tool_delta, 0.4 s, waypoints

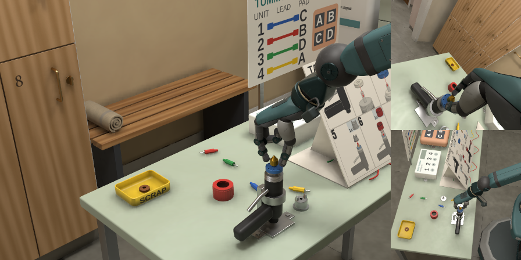R 129 540 961, 0 100 0, -81 0 59, 11, tips 15 28 125, 16 64 126, 7 44 64. Camera 704, -2 44 90, 100 5 0

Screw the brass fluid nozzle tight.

R500500501500500500499t500500499i499502499m500498506
